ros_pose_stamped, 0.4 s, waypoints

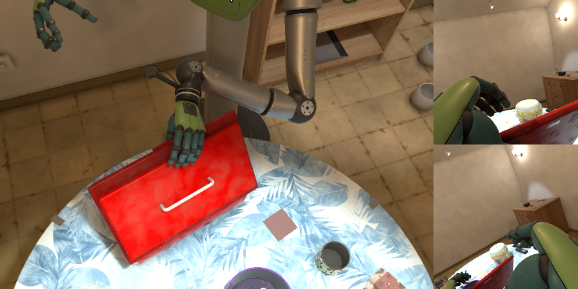R 540 -115 528, 10 93 -37, 96 1 30, 96, tips 15 -12 123, 21 106 124, 4 106 125, -13 107 122, -28 104 102. L 627 188 349, 78 10 -62, -44 -62 -65, 56, tips 15 -7 125, 21 -78 125, 4 -78 125, -12 -79 122, -27 -81 109. Camera 1008 498 1310, -43 -21 -88, -51 86 4
right_pose: {position: {x: 0.5403, y: -0.1146, z: 0.5283}, orientation: {x: -0.518, y: -0.643, z: -0.474, w: 0.304}}
right_gripper: {position: 0.0960}
right_thumb: {thumb_x: 0.0149, thumb_y: -0.0120, thumb_z: 0.1231}
right_index: {index_x: 0.0211, index_y: 0.1056, index_z: 0.1242}
right_middle: {middle_x: 0.0039, middle_y: 0.1063, middle_z: 0.1253}
right_ring: {ring_x: -0.0126, ring_y: 0.1067, ring_z: 0.1216}
right_little: {little_x: -0.0282, little_y: 0.1043, little_z: 0.1022}
left_pose: {position: {x: 0.6272, y: 0.1877, z: 0.3493}, orientation: {x: -0.819, y: 0.371, z: -0.372, w: 0.230}}
left_gripper: {position: 0.0556}
left_thumb: {thumb_x: 0.0146, thumb_y: -0.0074, thumb_z: 0.1246}
left_index: {index_x: 0.0208, index_y: -0.0777, index_z: 0.1252}
left_middle: {middle_x: 0.0042, middle_y: -0.0783, middle_z: 0.1252}
left_ring: {ring_x: -0.0125, ring_y: -0.0788, ring_z: 0.1215}
left_little: {little_x: -0.0274, little_y: -0.0809, little_z: 0.1090}

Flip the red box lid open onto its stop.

right_pose: {position: {x: 0.5404, y: -0.1147, z: 0.5283}, orientation: {x: -0.518, y: -0.644, z: -0.474, w: 0.304}}
left_pose: {position: {x: 0.6679, y: 0.2752, z: 0.3748}, orientation: {x: -0.865, y: 0.316, z: -0.367, w: 0.133}}
left_gripper: {position: 0.0147}
left_thumb: {thumb_x: 0.0171, thumb_y: -0.0410, thumb_z: 0.1185}
left_index: {index_x: 0.0208, index_y: -0.0619, index_z: 0.1222}
left_middle: {middle_x: 0.0043, middle_y: -0.0702, middle_z: 0.1230}
left_ring: {ring_x: -0.0125, ring_y: -0.0728, ring_z: 0.1215}
left_little: {little_x: -0.0274, little_y: -0.0749, little_z: 0.1090}
